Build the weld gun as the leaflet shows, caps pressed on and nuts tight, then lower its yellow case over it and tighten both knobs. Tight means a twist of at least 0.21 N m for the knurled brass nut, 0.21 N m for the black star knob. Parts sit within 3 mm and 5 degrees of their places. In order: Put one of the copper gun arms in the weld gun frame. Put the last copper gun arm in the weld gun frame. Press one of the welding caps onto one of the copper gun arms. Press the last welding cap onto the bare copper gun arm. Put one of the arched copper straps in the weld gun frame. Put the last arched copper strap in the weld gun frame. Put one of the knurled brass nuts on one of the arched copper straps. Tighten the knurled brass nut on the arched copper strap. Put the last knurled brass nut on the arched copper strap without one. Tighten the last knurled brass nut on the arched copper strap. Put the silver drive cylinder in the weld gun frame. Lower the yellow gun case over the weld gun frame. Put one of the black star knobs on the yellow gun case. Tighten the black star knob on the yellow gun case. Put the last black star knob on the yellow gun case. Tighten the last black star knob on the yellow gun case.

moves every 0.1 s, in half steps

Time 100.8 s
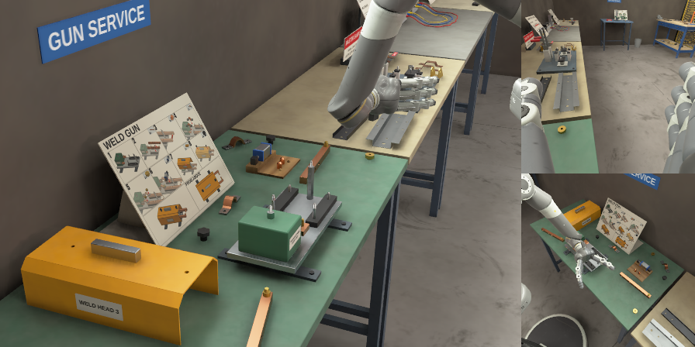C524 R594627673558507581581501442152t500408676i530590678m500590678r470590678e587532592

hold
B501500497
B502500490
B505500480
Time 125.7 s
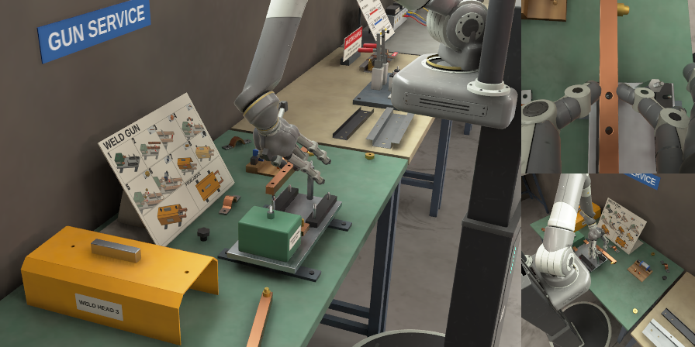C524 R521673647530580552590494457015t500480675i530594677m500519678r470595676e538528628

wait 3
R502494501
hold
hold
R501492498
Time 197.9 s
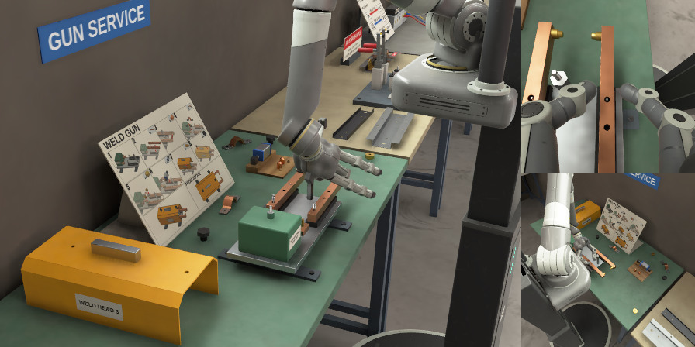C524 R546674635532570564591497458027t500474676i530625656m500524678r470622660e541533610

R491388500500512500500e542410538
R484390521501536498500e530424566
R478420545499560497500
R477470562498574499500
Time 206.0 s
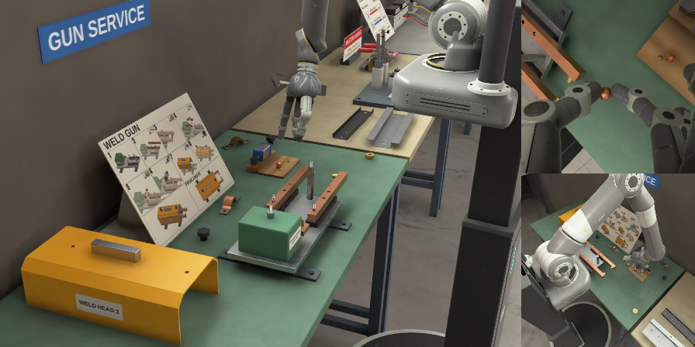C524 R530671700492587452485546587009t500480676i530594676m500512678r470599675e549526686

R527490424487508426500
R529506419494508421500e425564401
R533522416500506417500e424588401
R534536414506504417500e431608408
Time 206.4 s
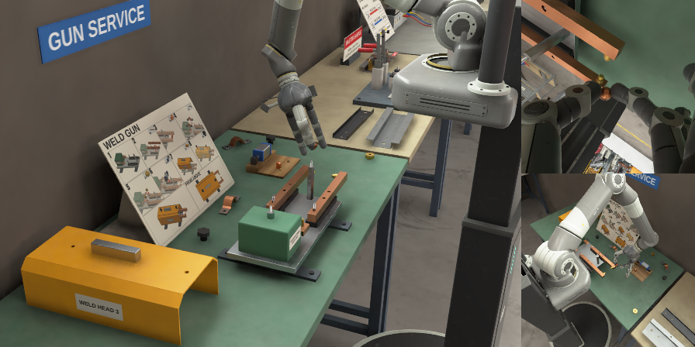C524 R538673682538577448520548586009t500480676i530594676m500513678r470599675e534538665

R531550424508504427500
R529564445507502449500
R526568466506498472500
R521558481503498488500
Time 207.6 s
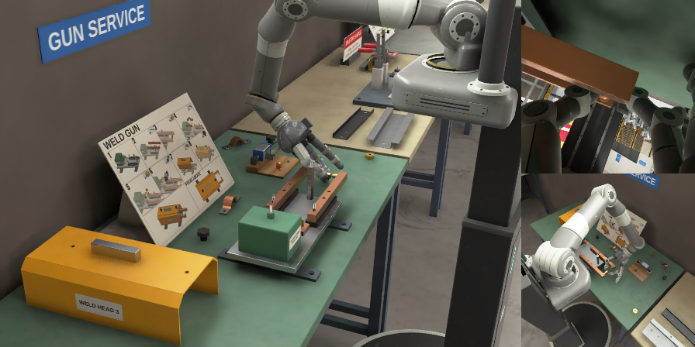C524 R546690670563562454532533589010t500479676i530594677m500513678r470596676e524564652

R506500496
R508500497498498499500
R508500497
R508500497
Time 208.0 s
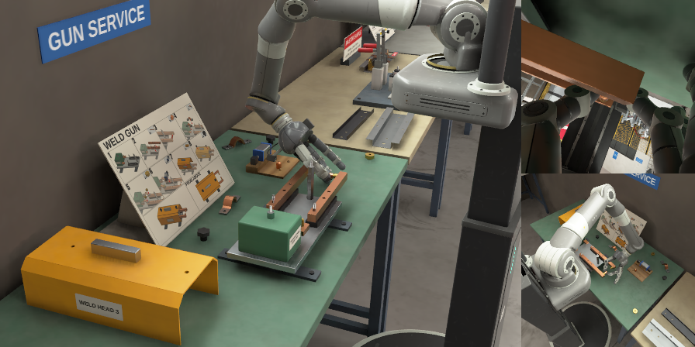C524 R548690669564562454531534589010t500479676i530594677m500513678r470594676e524565651

R509500495
R511500496t500508497i500500499m500487494
R511500496
R511500494t500510497i500501499m500484493
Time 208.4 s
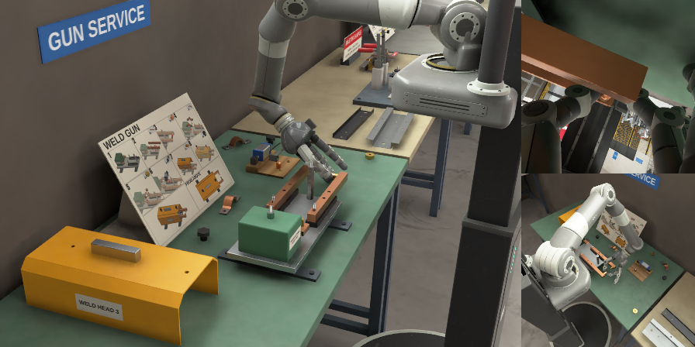C524 R549690669564562454531534589010t500480675i530594677m500513678r470594676e524564651

Rt500512496m500480491
R506500496t500515495m500475488
R501500498t500517493m500471485
R496500500t500518492m500469483
R492500503m500469484
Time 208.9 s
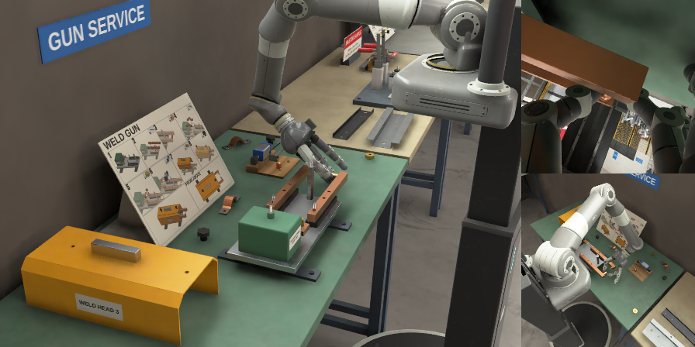C524 R549690669564562454531534589009t500481675i530595676m500513678r470594676e524564651

R489500504
Rt500517493i500499500m500471485
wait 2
Rt500511496m500482492
Rt500502499i500501500m500497499
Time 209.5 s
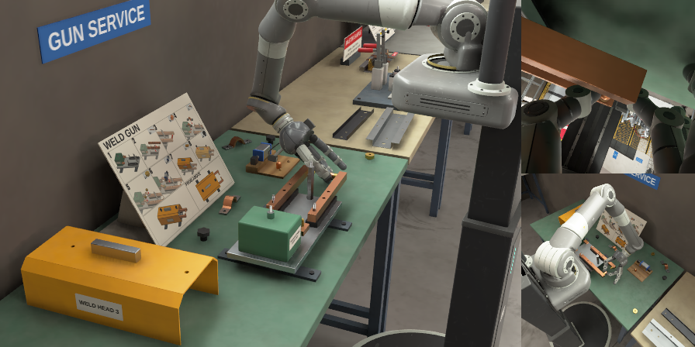C524 R548690669564561454531534589009t500480675i530594676m500513678r470594676e524564651

Rt500499500m500501500
R495500502t500498500m500502500
Rt500497500m500503500
Rt500494500i500505498m500508500r500506497
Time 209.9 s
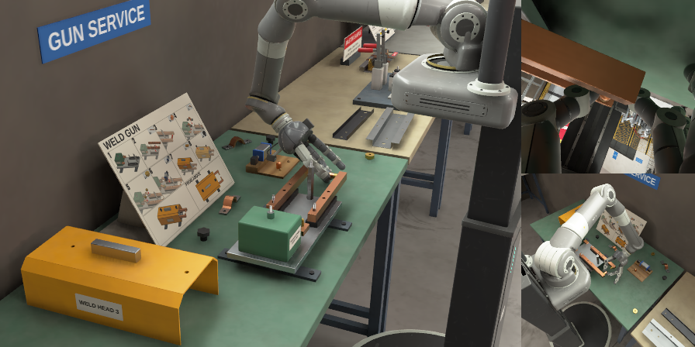C524 R547690669564562454531534589014t500478676i530595676m500515678r470594676e524564652

Rt500495500i500516492r500516491
Rt500498500i500517491r500517491
Ri500516490r500516490
Ri500514490r500514490
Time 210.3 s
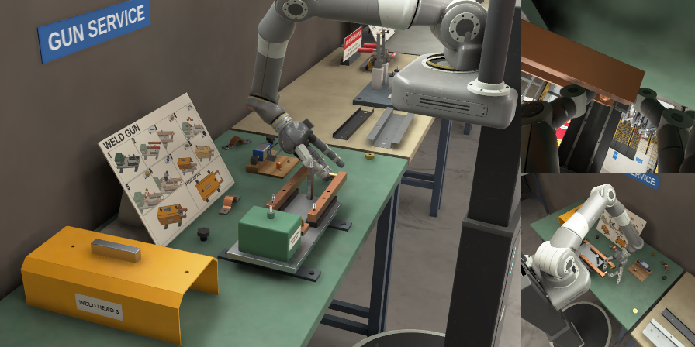C524 R548690669564562454531534589025t500474676i530610669m500522678r470609668e524564652

Ri500512490r500513490
Ri500509493
hold
Ri500505496
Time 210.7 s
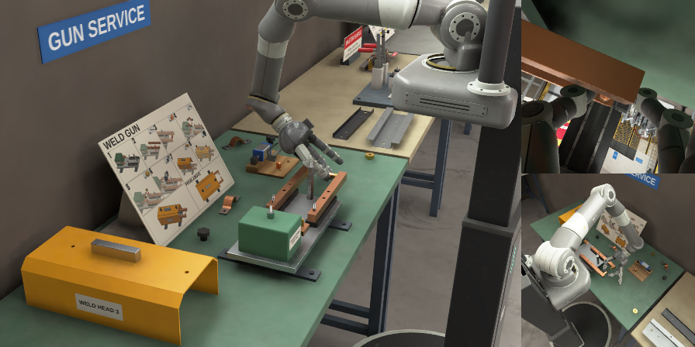C524 R548690669564562454531534589025t500475676i530621660m500523678r470624658e524564652

Rr500501499
R499490508502498501500t500499500i500502498m500502500
R496468529504496502500
R495460555509490509500e506462492
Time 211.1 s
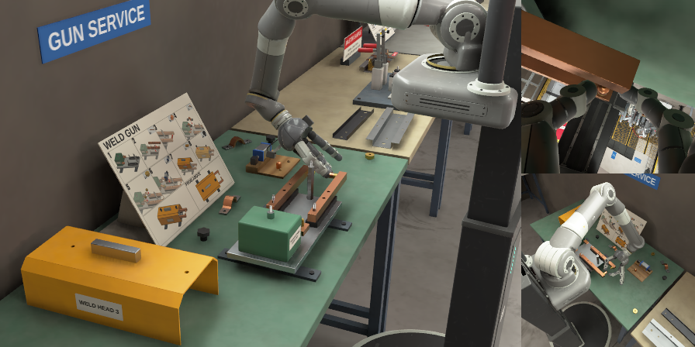C524 R547687672565563456529533590026t500474676i530624657m500524678r470624657e524562652

R501480588523480521500t500499500
R501504606537472530500
R490516607541470536500e507472450
R474520602543472541500e506480446
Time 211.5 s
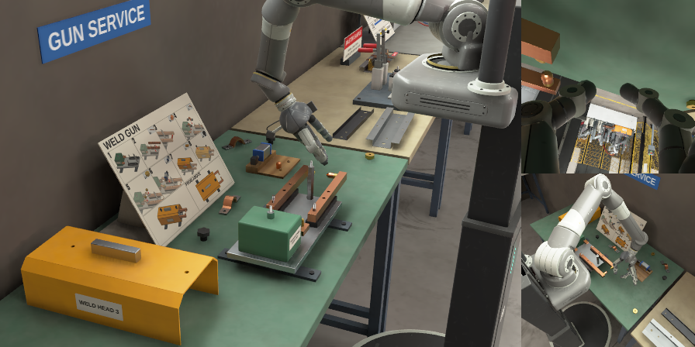C524 R546687694555582484507515599028t500473676i530625657m500525678r470624657e526554645

R459514593544478544500
R448506582543482545500
R447496566538488543500
R452490544527494538500
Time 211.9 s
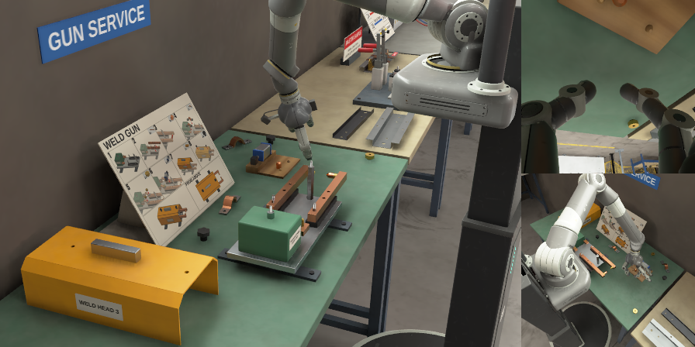C524 R535689713526595516494485599028t500473676i530625657m500525678r470624657e528547640

R457486533522496534500
R458488530522498534500
R461488524519500532500
R471488516515502526500
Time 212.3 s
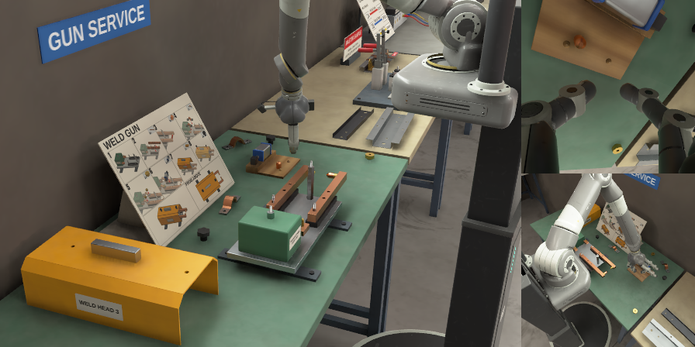C524 R525686720503595531498469595028t500473676i530625657m500525678r470624657e534534652

R479486508510504522500
R479484504506504520500e560454621
R478484506506504520500e553470598
R477486503506504520500e545482577
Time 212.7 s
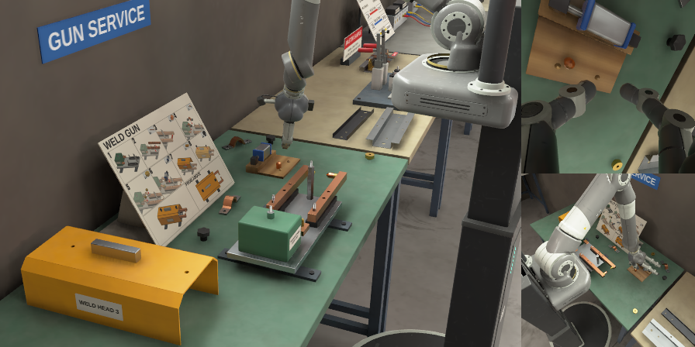C524 R521683722489592538506463593028t500473676i530625657m500525678r470624657e545524675

R477486503506502520500e535490559
R479488504506502520500e527496547
R481488503505504519500
R482488496504512530500
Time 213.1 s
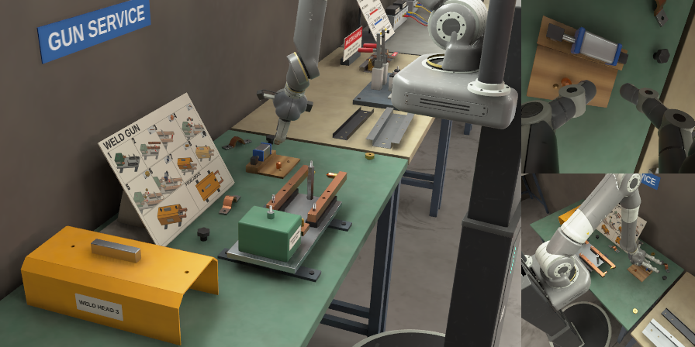C524 R516680722477588543515460590028t500473676i530625657m500525678r470624657e551523685

R480486485501522547500
R485488476497530556500
R505510465489540554500
R524538456480548550500
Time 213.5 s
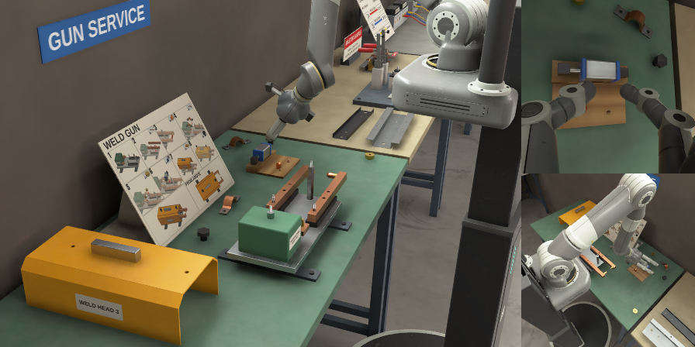C524 R512677719459577548543470585028t500473676i530625657m500525678r470624657e557529700

R530562463479542539500
R528574477481532524500
R515570491489518510500
R502554501497506503500
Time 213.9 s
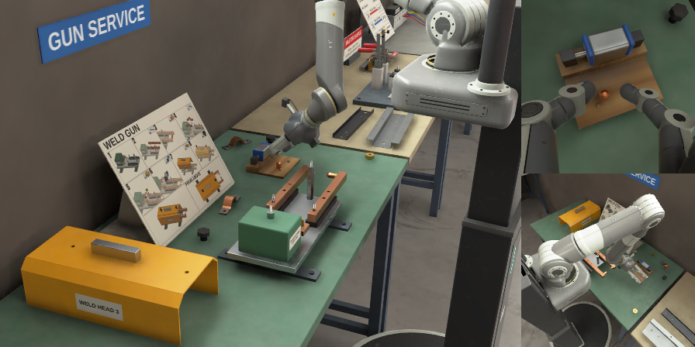C524 R518690712455574550571495571028t500473676i530625657m500525678r470624657e556548712

R498530504
hold
hold
hold
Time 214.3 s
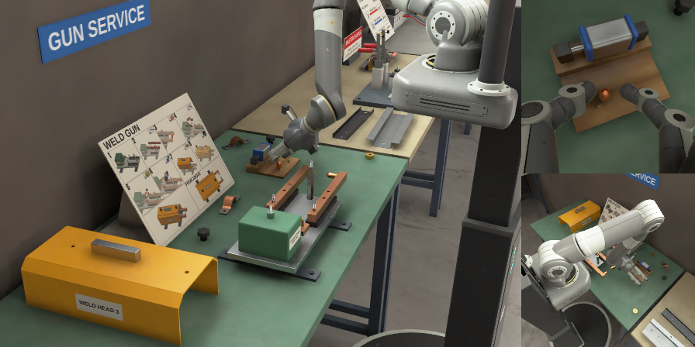C524 R517696713455574550571496570028t500473676i530625657m500525678r470624657e555552713

R498516499
R498530499
R500526500
R500516500
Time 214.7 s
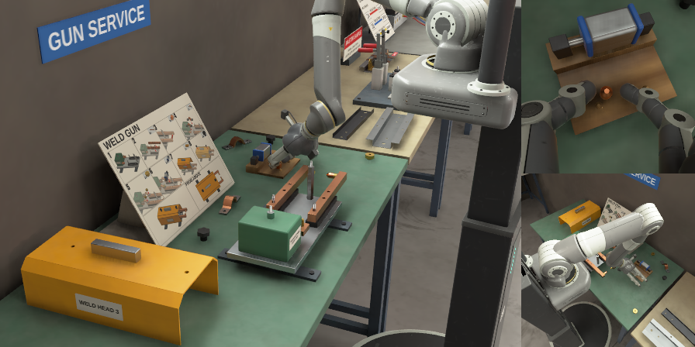C524 R517700713455574550571496570028t500473676i530625657m500525678r470624657e554557713

R501508498
hold
hold
Rt500504501m500494500
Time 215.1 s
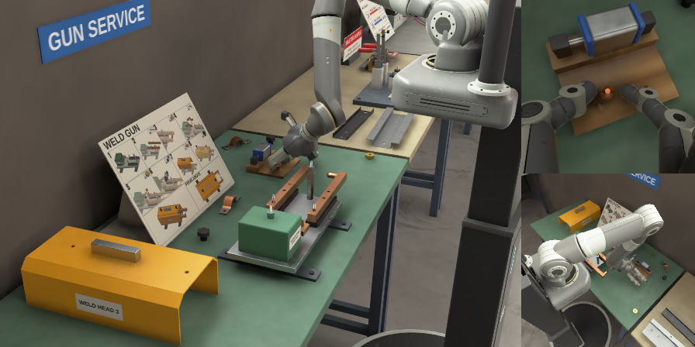C524 R517701713455574550571496570027t500474675i530625657m500525678r470624657e554558713

hold
hold
Rt500505500m500494500
Rt500506500m500494500
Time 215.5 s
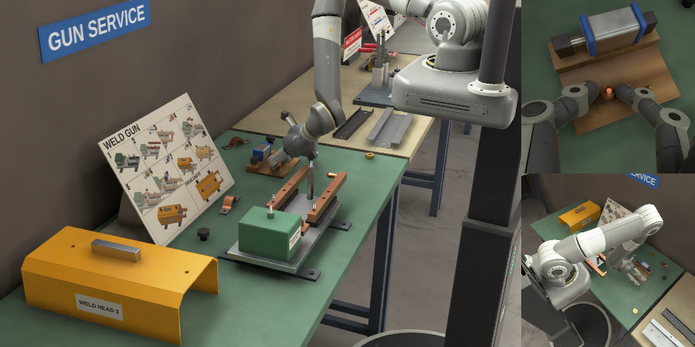C524 R517701712454574550571497570019t500477676i530625657m500519678r470624657e554558713

Rm500494500
Rt500506500
Rt500505498m500494497
Rt500512495i500495504m500483492r500495505
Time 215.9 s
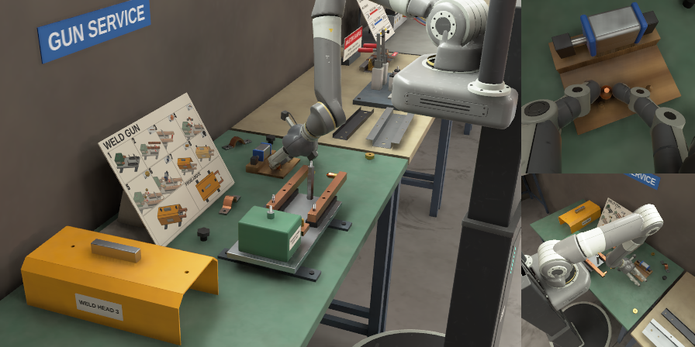C524 R516700712454574550571497570013t500479677i530625657m500515679r470624657e554558714

Rt500518492i500493506m500474487r500493506
Rt500518492i500493506r500493506
Rt500519492i500492506m500473487r500492506
R504506502501500498500t500520492i500492506m500472486r500492506
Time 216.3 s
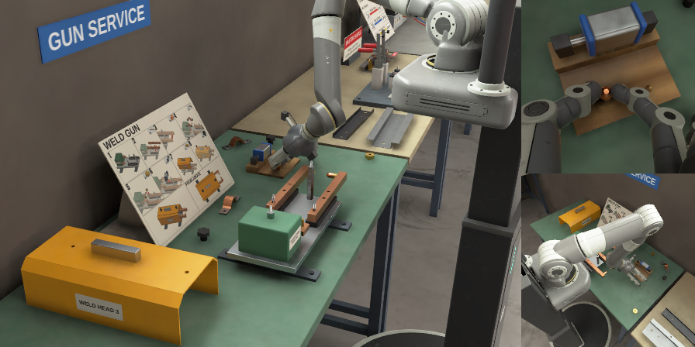C524 R517701712454574550571497570009t500480676i530617663m500513677r470617663e554558714

Rt500520491i500492506m500471485r500492506
R503502503i500492505r500492505
R503496503i500492505r500492505
R504484502i500492505r500493504
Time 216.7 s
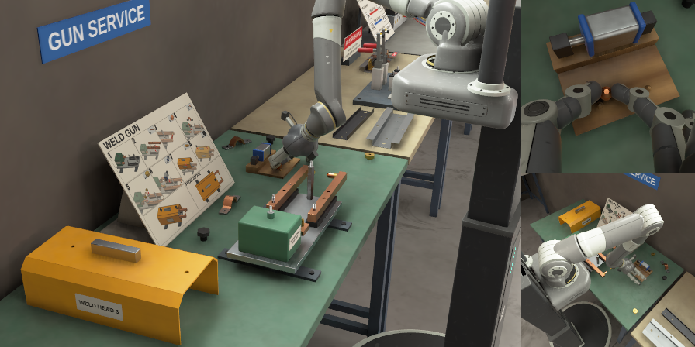C524 R517701713454574550571496570009t500481675i530608670m500513677r470608670e554557714

R500468500t500515494i500492505m500478490r500492505
R501470498t500509497i500493504m500486495r500493504
R500486500i500496502m500487495
Rr500498501
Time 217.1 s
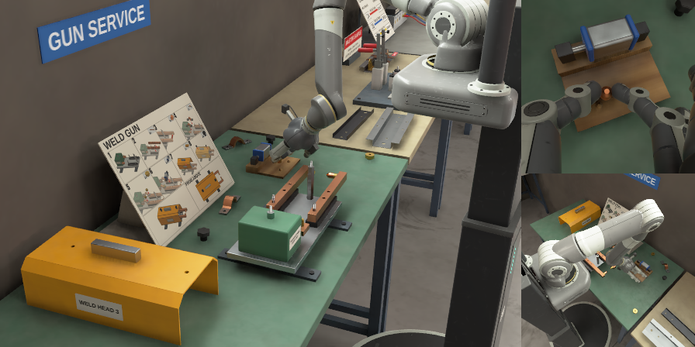C524 R517695712455574550571496570010t500480676i530599675m500514678r470600675e555552713

Ri500499500r500499500
hold
R502480496503496499500t500509497i500498500r500499500
R504450495503486497500i500497501r500498501
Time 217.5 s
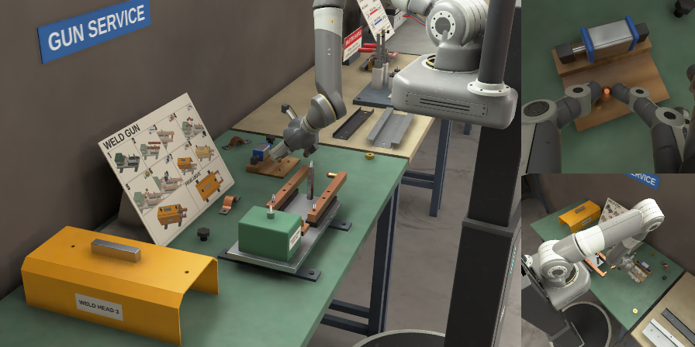C524 R517695713455574550571496570010t500480676i530598675m500514678r470598675e555550712

R482436505510470493500
R446442524517450490500m500486494r500497501
R427454536523434488500t500512496m500483493
R441458540529428489500t500513495m500480491
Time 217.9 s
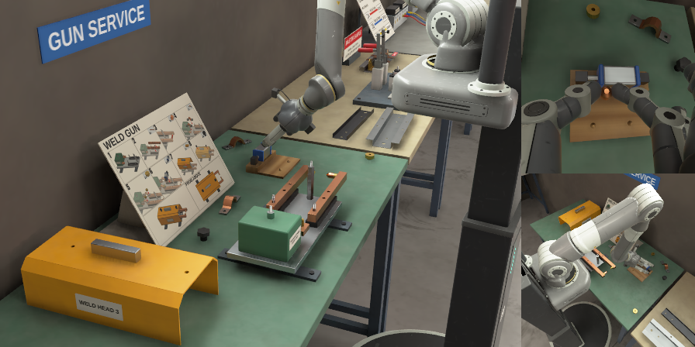C524 R509682715445572543547484587010t500480676i530595676m500514678r470595676e559536708

R473462536534426493500t500515494m500478489
R501466531537424496500t500516493m500475488
R523474528541424501500t500518492m500473486
R540482522544426504500
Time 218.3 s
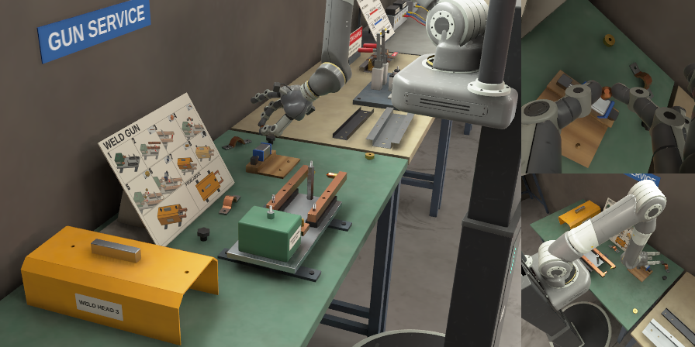C524 R505674722429566526493457590009t500481676i530595676m500513678r470594676e566531711

R559490511547428508500
R572496499547430512500t500518492m500472486
R582504482549434517500
R588512464552436521500
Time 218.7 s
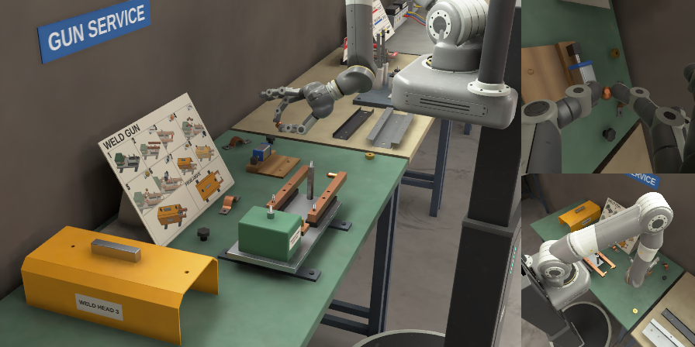C524 R518672723417555506456428553009t500481675i530595676m500513678r470594676e573536719

R590518444555440524500e516578548
R587522422553446528500e513594545
R577524405545454527500e510598537
R562522390536466522500e503592528
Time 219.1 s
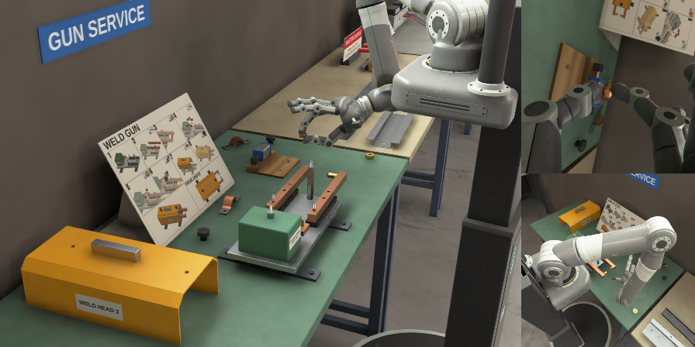C524 R538676706409539486461408494009t500481675i530595676m500513678r470594676e576554728

R550520382529474519500e496592518
R543522379527478518500
R529530395527478518500
R517544418525480518500
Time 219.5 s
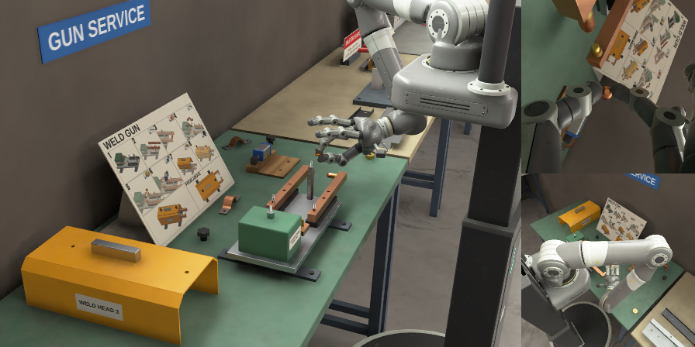C524 R548681681407530477479408467009t500481675i530595676m500513678r470594676e575575731

R503550440516486514500
R493544457507494505500
R492528474502498501500
R496512489
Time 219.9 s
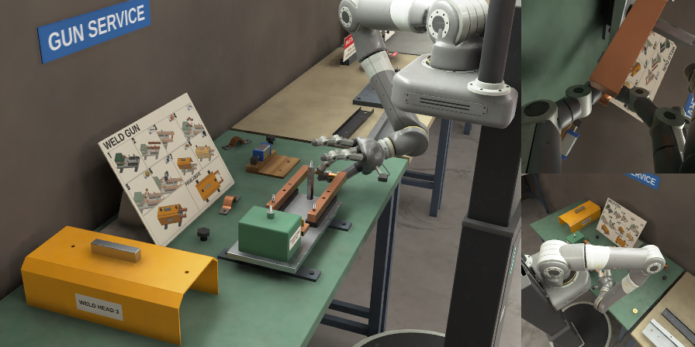C524 R547689671407526474487410458009t500481675i530595676m500513678r470594676e573590729

Rt500516494i500499500m500475488
Rt500510496i500498501m500483492r500499501
Rt500508498m500487495
R498498499t500508497r500499500
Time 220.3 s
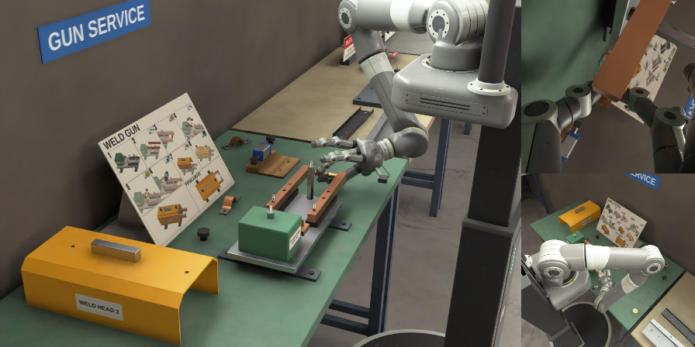C524 R547690671407526473487410458010t500480676i530594677m500514678r470594677e573590729

R496496498i500501500
R496496498r500501499
R496498500
R495500502
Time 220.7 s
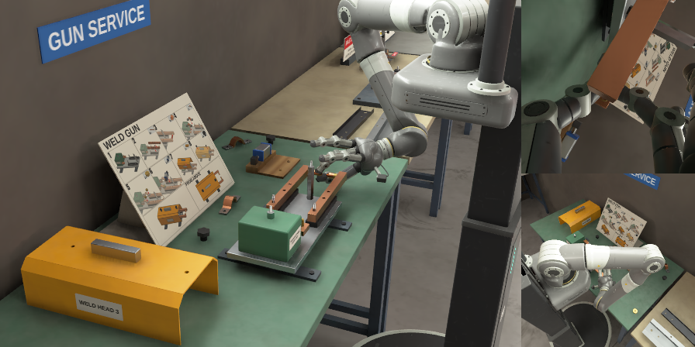C524 R546690670407526473487410458010t500480676i530595677m500514678r470594676e572590729

R495500502
R492500503
R492500503
R492500503
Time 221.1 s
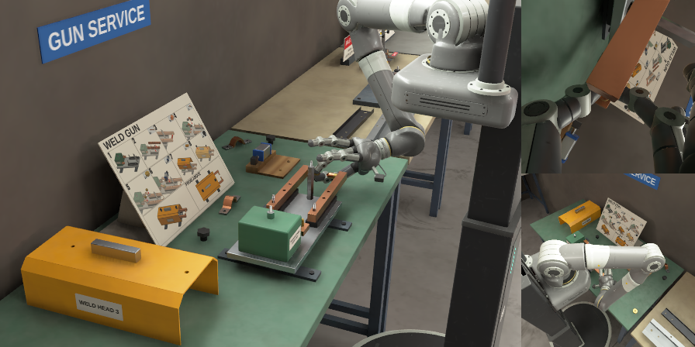C524 R545690671407526473487410458010t500480676i530595677m500514678r470594676e572589729

R491498505
R489498506t500509497m500486494e489492495
R487500505t500511496m500483493
R485500504500500500500t500514495m500480491
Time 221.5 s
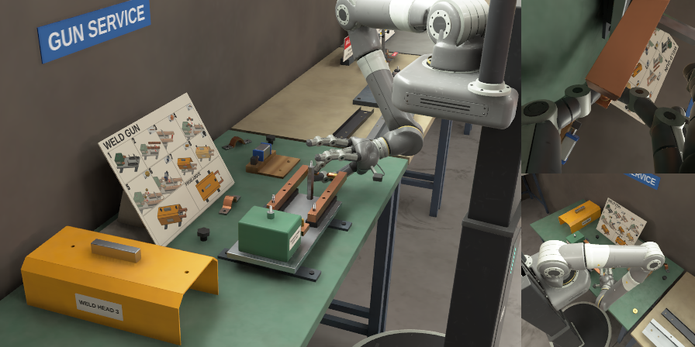C524 R544690672407526473486410459010t500480676i530595677m500513678r470594676e570588728

Rt500516494m500477489
R489498504t500518493m500474487
R495498502t500520491m500471485
R500498500
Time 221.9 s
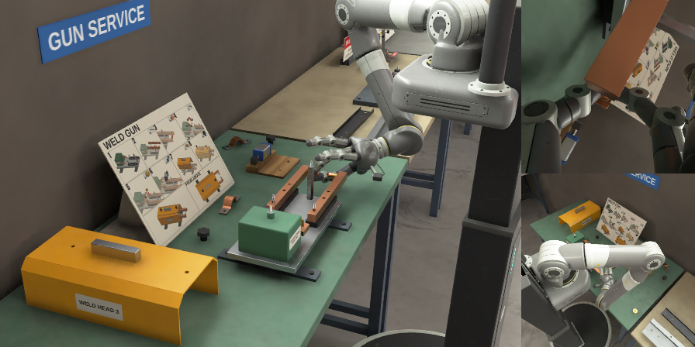C524 R544690671408527473486410459009t500480676i530595677m500513677r470594676e570588728

R505498498t500521491m500471485
R505498498
R505500498
hold
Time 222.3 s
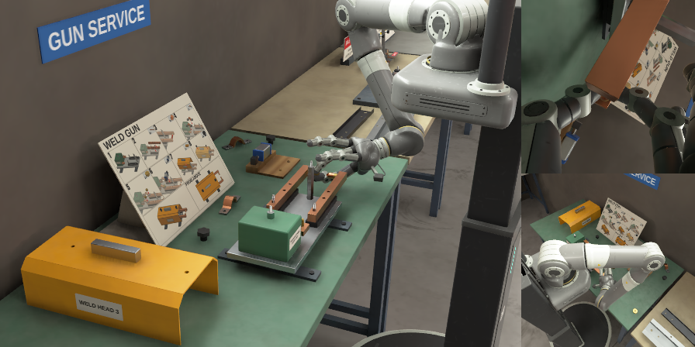C524 R544690671407527473486410459009t500480675i530595677m500513677r470594676e571589728

hold
hold
R504498500
R505498498
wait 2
R502498501t500510496m500485493
